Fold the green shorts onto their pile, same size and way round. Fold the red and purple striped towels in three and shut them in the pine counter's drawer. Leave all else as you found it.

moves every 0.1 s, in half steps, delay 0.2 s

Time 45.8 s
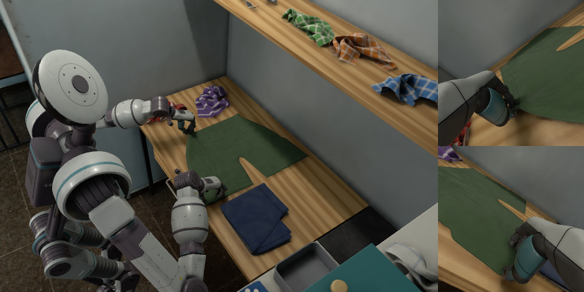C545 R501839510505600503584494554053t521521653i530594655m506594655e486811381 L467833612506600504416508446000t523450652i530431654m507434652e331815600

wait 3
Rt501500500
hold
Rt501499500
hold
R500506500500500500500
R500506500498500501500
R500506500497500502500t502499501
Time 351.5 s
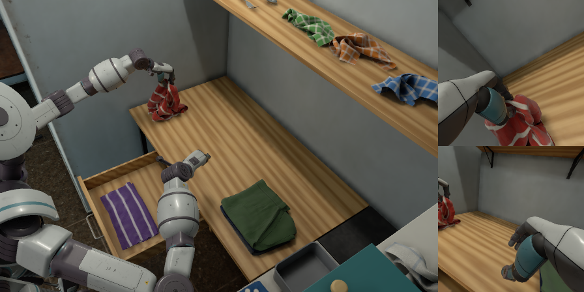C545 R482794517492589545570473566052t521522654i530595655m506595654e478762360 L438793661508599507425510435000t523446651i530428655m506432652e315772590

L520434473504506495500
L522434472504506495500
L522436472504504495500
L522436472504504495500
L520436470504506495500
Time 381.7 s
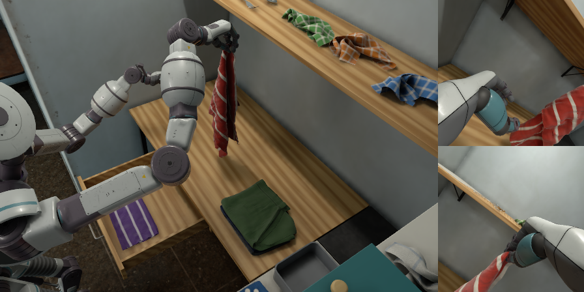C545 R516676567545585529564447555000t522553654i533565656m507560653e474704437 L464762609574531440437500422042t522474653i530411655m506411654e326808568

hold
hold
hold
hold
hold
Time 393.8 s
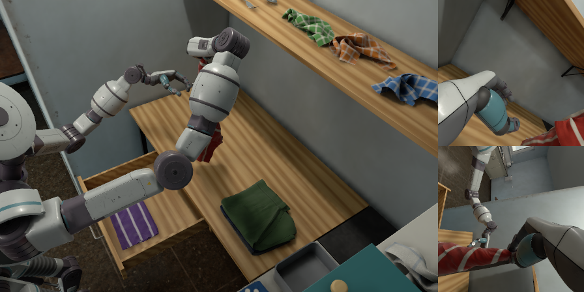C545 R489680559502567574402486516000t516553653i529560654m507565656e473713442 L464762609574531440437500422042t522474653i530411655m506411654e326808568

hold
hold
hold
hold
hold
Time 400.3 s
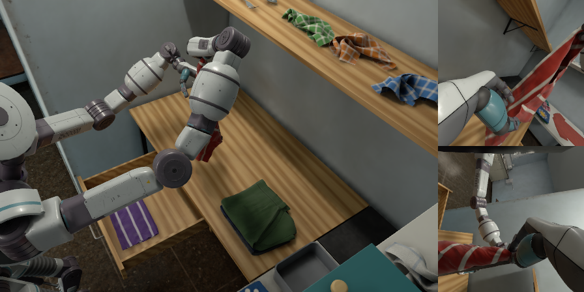C545 R489680559501567575402486514000t515553653i529560654m507565656e473712443 L480745580502545411400500498039t522472653i530413654m506412655e369772573

hold
hold
hold
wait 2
L499506486t500499501m500503500
L502514472t500498500m500502499
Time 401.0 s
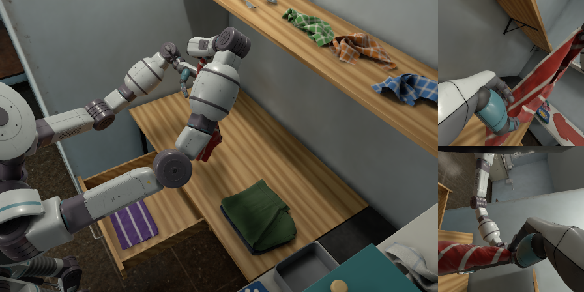C545 R489680559501567575402486514000t515553653i529560654m507565656e473712443 L480745580502545411400500498039t522472653i530413654m506412655e369772573

L500518463t501488498i500506499m500505498
L500516463t500498500i500501501m500503500
L498514467t499498501i500503501m500503501
L498514470t499500501i500503501m500503501
L500512476t500497500i500506500m500504500
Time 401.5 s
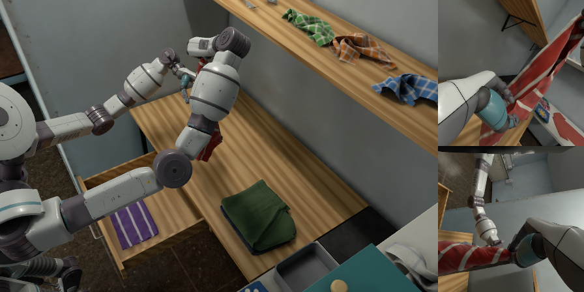C545 R489680559501567575402486514000t515553653i529560654m507565656e473712443 L480749572502546411400500498030t522466653i530415654m506416654e367779571

L501510482t500493499i500505499m500503499
L500506490t501485496i500510497m500506498
Lt500499500i500501500m500501500
Lt500498500i500503500m500501500
Lt499506502i500497501m500499501
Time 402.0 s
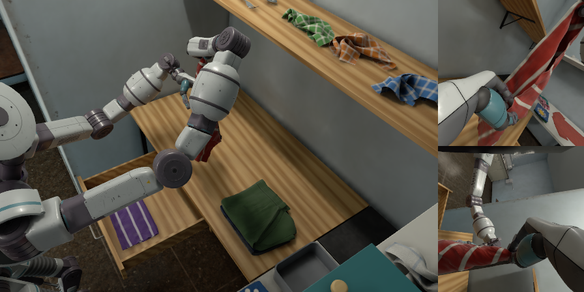C545 R489680559501567575402486514000t515553653i529560654m507565656e473712443 L479751567502545411400500498012t522456651i530425653m506423653e366783569

Lt500502500i500499500
Lt500495499i500503500m500503500
Lt500498500i500502500m500503500
Lt500497500m500501500
Lt501488496i500508497m500505498
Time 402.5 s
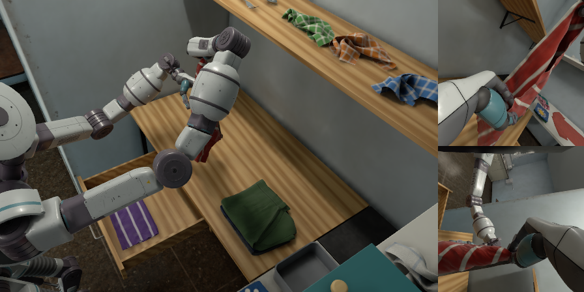C545 R489680559501567575402486514000t515553653i529560654m507565656e473712443 L479751567502545411400500498013t522458652i530425654m506424654e365784569

Lt500501501i500500501m500501500
Lt500497500i500502500m500502500
Lt501492498i500505498m500503499
Lt500504501i500498500m500499500
Lt499505502i500497502m500500501
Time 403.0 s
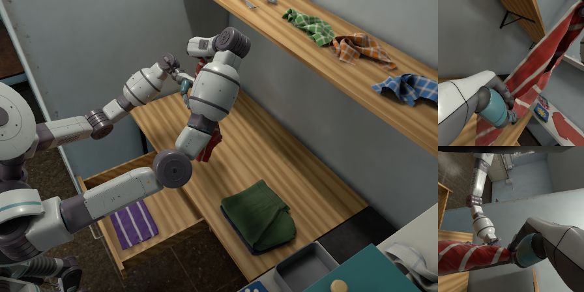C545 R489680559501567575402486514000t515553653i529560654m507565656e473712443 L479751567502545411400500498005t522453652i530428654m506427654e365784569

Lt499503501i500498501m500499501
Lt501489497i500507498m500504499
Lt500501500i500501500m500501500
Lt500498500i500501500m500501500
Lt501489497i500507498m500503499
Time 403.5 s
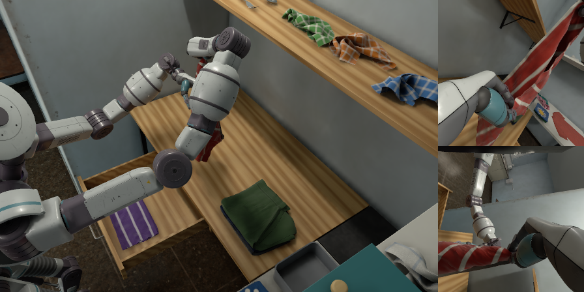C545 R489680559501567575402486514000t515553653i529560654m507565656e473712443 L479751567502545411400500498000t522450651i530431653m506429654e365784569

Lt503477491i499515494m501507497
Lt503479491i499515494m501507497
Lt503480491m500505498
Lt503479490i500517493m500504498
Lt504478490m500504498
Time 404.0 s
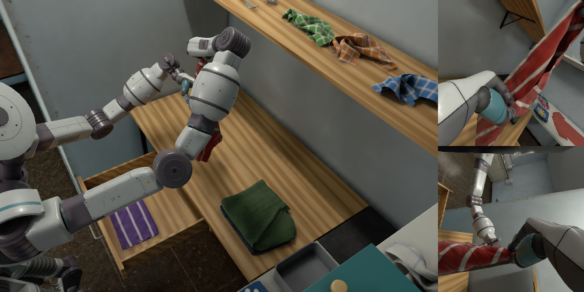C545 R489680559501567575402486514000t515553653i529560654m507565656e473712443 L479751567502545411400500498000t521447651i529431654m507434652e365784569

hold
hold
hold
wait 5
R500500500500506503500 L496498505502498499500
R499500498499514506500 L491496511504498499500
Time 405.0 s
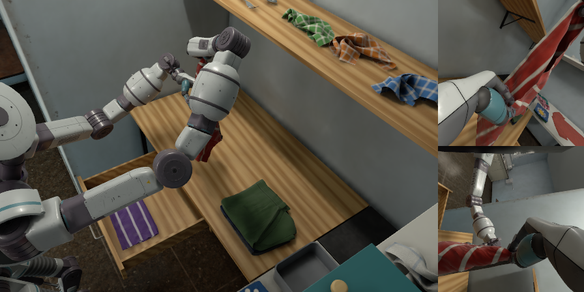C545 R489680559501567575402486514000t515553653i529560654m507565656e473712443 L479751567502545411400500498000t522447651i530431654m506435651e365784569

R500500497498520507500 L486494518507496500500
R500498497497526510500 L483490520509494499500
R502496496495528511500 L482490523508492497500
R499498496495528511500 L484490522508492497500
R502498496495528511500e514506465 L484488522509494499500
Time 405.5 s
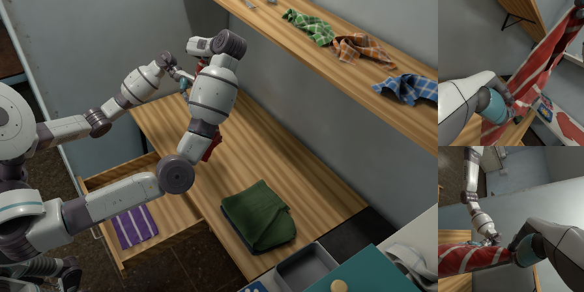C545 R490680559509568572406481529000t516553653i530561654m507565656e475716438 L477750570505549413400501495000t522447651i530431654m506435651e363783571

R504500495497528512500 L484486522509494499500
R505498494498528511500 L485484521510494497500
R505500494497528510500i499480491 L487486519510492497500
R504498495495528511500 L489484518509492499500
R504496495497526512500 L489486518509494499500
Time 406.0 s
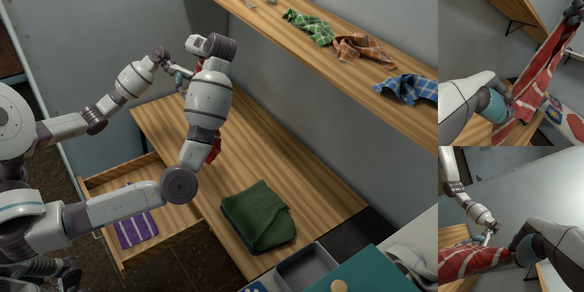C545 R491680557520573565420474553000t516553653i529561654m507566656e479718430 L473747577511556418401504489000t522447651i530431654m506435651e358782574

R505498494497526512500 L489484518508494497500
R507498492497528510500 L490482517508494497500
R505498494497528510500 L492482516510492497500
R505498494500528510500 L492482513512492496500
R507500490501528512500 L491480514515492497500
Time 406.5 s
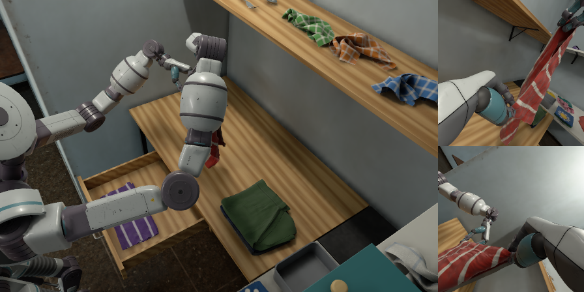C545 R493680555528578556439470573000t516553653i530562655m507565656e481717424 L470743582518562424402508483000t522447651i530431654m506435651e354779577

R509500489504528512500e508496467 L492478516515492497500
R509500489505528511500 L492474513516492495500
R509500486505528511500 L494476512516492495500
R509504486505528511500 L492474513516492495500
R512504486505528511500 L493472515516492495500m500504499
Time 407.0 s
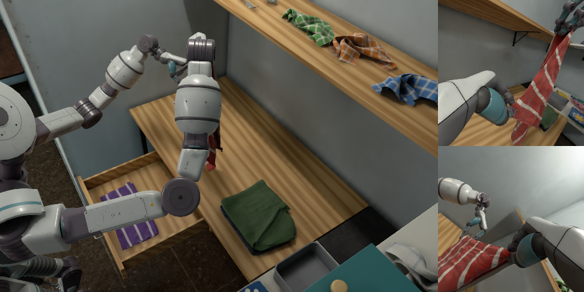C545 R495680553534580549464463586000t517553653i530562655m507565656e482716417 L469738586526571434404514477000t522447651i530431654m506435651e351776580

R511504485504528512500 L495470514516492495500
R513504483503528510500 L495470511515492494500i499518493
R514506482504528509500 L494468509515492494500t503478490
R513506483505528511500 L496468508516492495500
R513506483504530512500 L499466506516492495500t503477490
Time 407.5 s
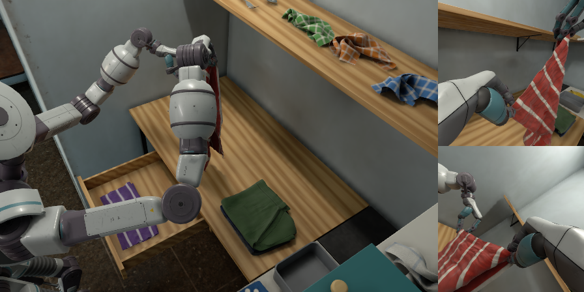C545 R498682549537582543489458590000t517553653i530563655m507565656e484716411 L468732590533578447406521473000t522447651i530431654m506435652e348773583

R513506483503530510500 L501468504516490495500m500504498
R514508482503528508500e501490484 L500466503518490497500
R513510481505528506500 L500466503520488497500i498518492
R513512481505530504500 L503464498523486498500
R513520483503530500500 L504464495524484500500
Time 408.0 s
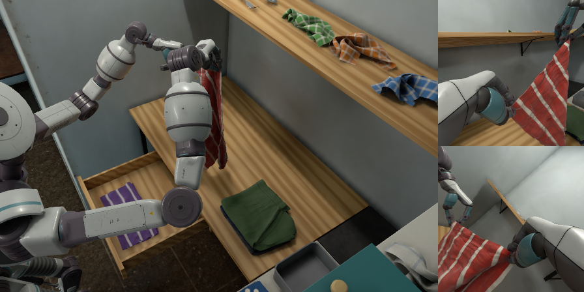C545 R502684543540585536520454587000t518553653i530563655m507565656e484715408 L467722593540584464410530469000t522446651i531431654m506436652e347768585

R514522482503532500500 L506458495526484498500
R514524482503532500500 L508460494526484498500
R514528482503530500500 L510458493526484498500
R515532479503530500500 L509456491526484498500
R516534478503532500500 L510456490526484498500e512462506
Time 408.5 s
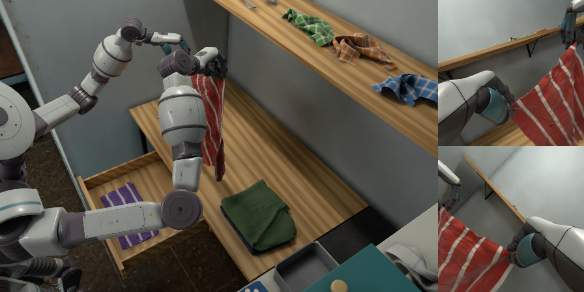C545 R506689538547584527544451575000t518553653i530563655m507564656e484716406 L469712593545589490415539465000t522446651i531431654m506436652e347760587

R517534480503530500500e500498503 L512458489524486500500
R513528483500526500500e500496503 L510464490522488499500
R508518487500520500500 L509470491516490498500
R504514495500510500500 L504488495509494499500
L502494499
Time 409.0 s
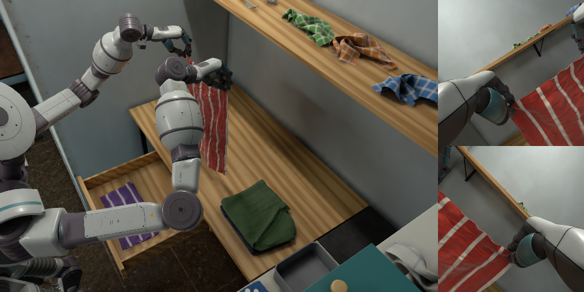C545 R511697532552584516563450559000t518553653i530564655m507564656e485717406 L472700592545588517420548464000t522446651i531431654m505436652e351751588

hold
hold
hold
hold
hold
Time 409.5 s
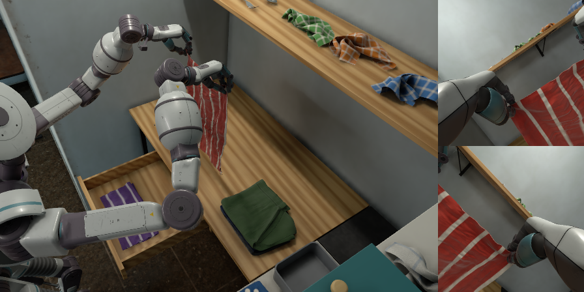C545 R511699531553584514565450557000t518553653i530564655m507564656e485718406 L472699592545586521422550464000t522446651i531431654m505436652e352750588

hold
hold
hold
hold
hold
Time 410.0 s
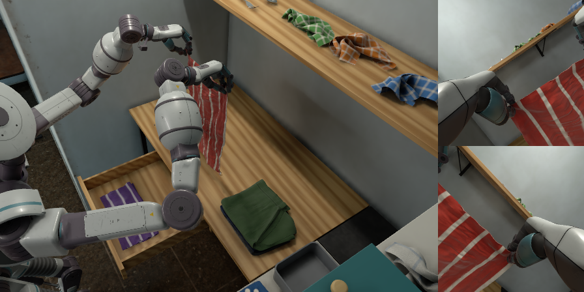C545 R511699531553584514565450557000t518553653i530564655m507564656e485718406 L472699592546586521422550464000t522446651i531431654m506436652e352750588

hold
hold
hold
hold
hold
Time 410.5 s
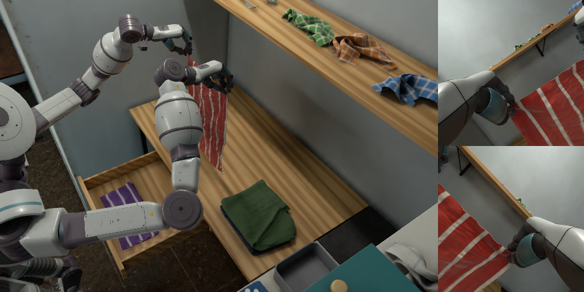C545 R511699531553584514565450557000t518553653i530564655m507564656e485718406 L472699592546586521422550464000t522446651i531431654m505436652e352750588

hold
hold
hold
hold
hold
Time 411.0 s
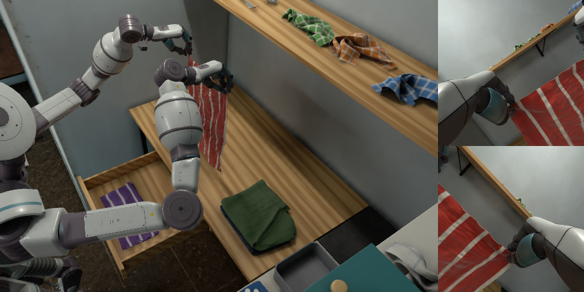C545 R511699531553584514565450557000t518553653i530564655m507564656e485718406 L472699592546586521422550464000t522446651i531431654m505436652e352750588

hold
hold
hold
hold
hold
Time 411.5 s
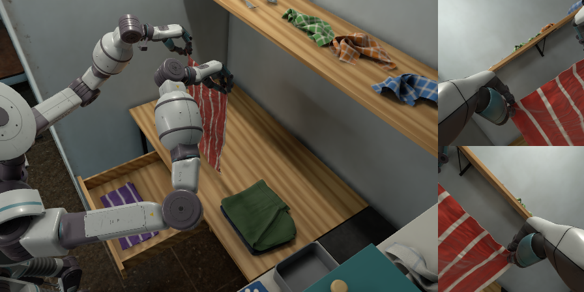C545 R511699531553584514565450557000t518553653i530564655m507564656e485718406 L472699592546586521422550464000t522446651i531431654m506436652e352750588

hold
hold
hold
hold
hold
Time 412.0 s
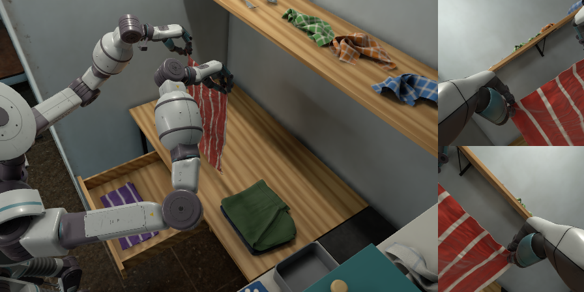C545 R511699531553584514565450557000t518553653i530564655m507564656e485718406 L472699592546586521422550464000t522446651i531431654m505436652e352750588

hold
hold
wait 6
B496500500
B487501500
B473501500
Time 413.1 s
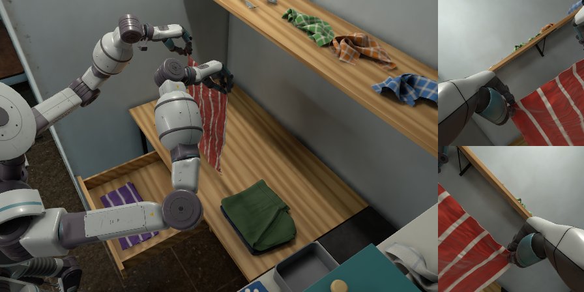C545 R511699531553584514565450557000t518553653i530564655m507564656e485718406 L472699592546586521422550464000t522446651i531431654m506436652e352750588

B460502499
B450503499
B443503499
L493496498500500500500 B438503499
B437503499
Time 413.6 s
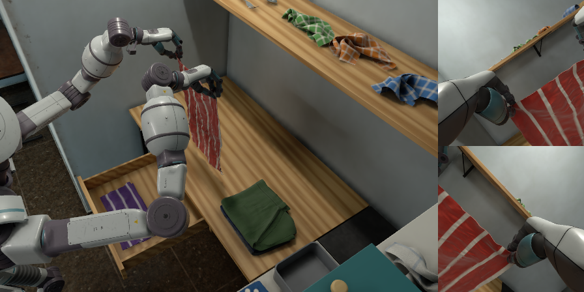C545 R499699523552584514565450557000t518553653i530564655m507564656e471718398 L460699583545587521421550464000t522446651i531431654m505436652e339750580

B440503499
B445503499
B453502500
B463502500
B476501500
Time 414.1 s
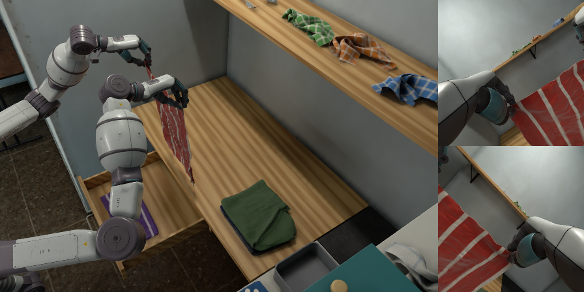C545 R470698505553584514565450556000t518553653i530564655m507564656e443718381 L431698566545587521421550464000t522446651i531431654m505436652e311750563

B489500499
hold
hold
hold
hold
